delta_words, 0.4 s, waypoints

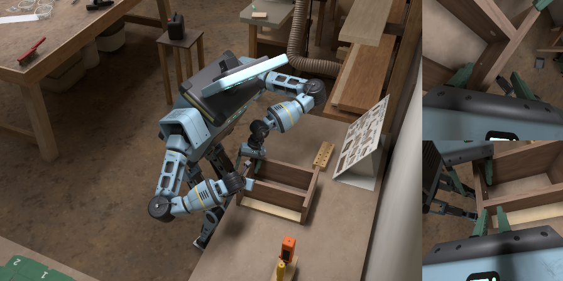R 84 1371 1213, 29 71 64, 91 -1 -40, 20. L 93 1419 1335, -28 92 -27, -96 -29 0, 84. Base. Camera 2312, -3 68 73, 100 5 0

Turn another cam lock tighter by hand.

R right 2 down 12 L left 7 up 1 near 14 tipnear 3 ccw 1 tipleft 1 B500500500
